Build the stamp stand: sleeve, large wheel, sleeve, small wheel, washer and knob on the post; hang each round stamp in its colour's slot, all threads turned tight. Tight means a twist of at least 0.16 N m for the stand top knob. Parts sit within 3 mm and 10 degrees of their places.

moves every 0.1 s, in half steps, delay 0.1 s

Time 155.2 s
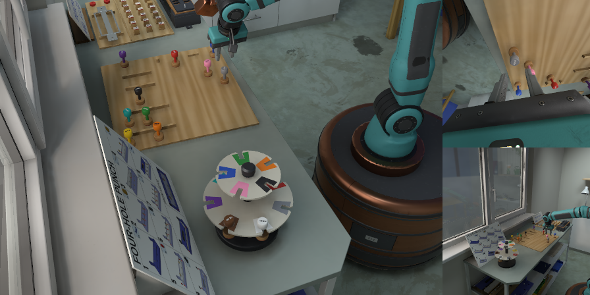C544 R498714571488595530406500465037

R500512500
hold
hold
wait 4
R503498497
hold
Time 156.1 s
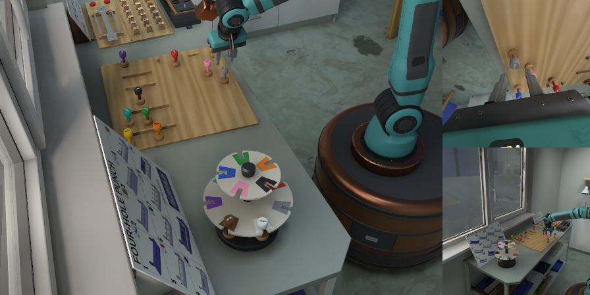C544 R498717571488594531407500465037

hold
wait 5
R503502500
R503508500
R503522500
R503536500
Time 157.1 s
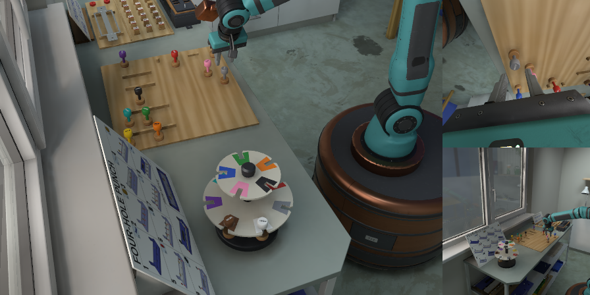C544 R498718571488594531407500465037

R503540500
R501536499
R504524499
R501514499500498500463
hold
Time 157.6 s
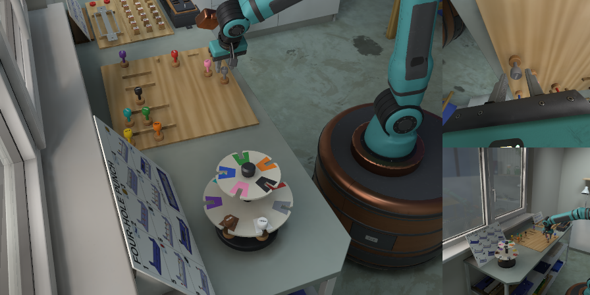C544 R498725571488594531406500465037

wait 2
R503498500
R503494500
R503484497
R506460486
R514438468500498500500
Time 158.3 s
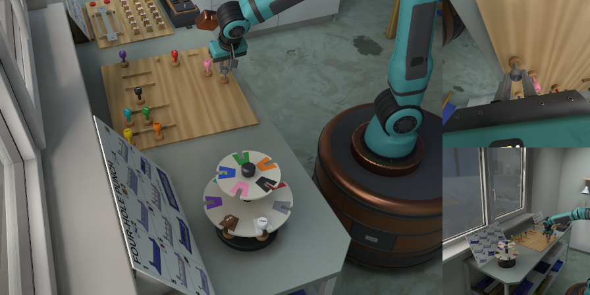C544 R498725571488594531407500464022

R526424431500494500500
R542424395500490500500
R552434364500484500500
R557446349499480499500
R558458340497474500500
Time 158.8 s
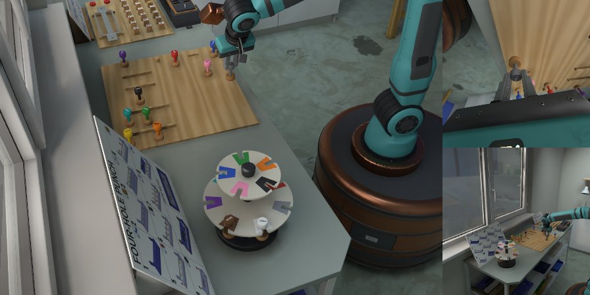C544 R504712556486594531409500459022

R558464337497472500500
R559470336497470500500
R559474336499468499500
R558480334499468499500
R558484334499468499500
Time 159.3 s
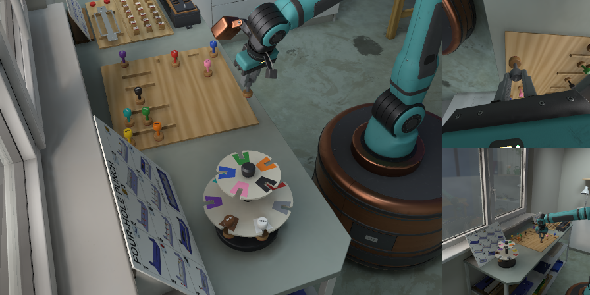C544 R516705522481594527419500442022

R557486333497468500500
R557488333497468500500
R555490332497468500500
R554492330499468499500
R554494330499468499500
